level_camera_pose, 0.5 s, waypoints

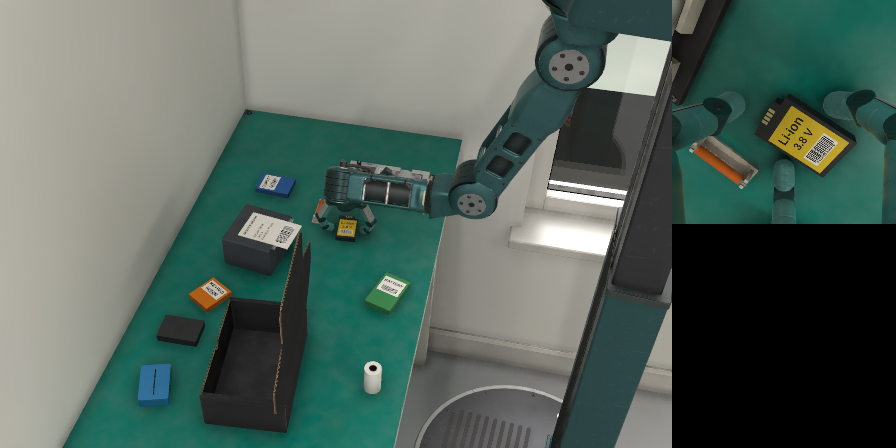R 23 1318 1431, 3 97 24, -14 25 -96, 68, tips 0 -42 153, 37 21 153, -37 21 153. Base. Camera 1340, 0 68 73, 100 0 0
R506830608503597524486525404068t500500500i500500500m500500500 B500500500

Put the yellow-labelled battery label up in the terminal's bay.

R506830608503597525486525404057t500506500i496497500m505497500
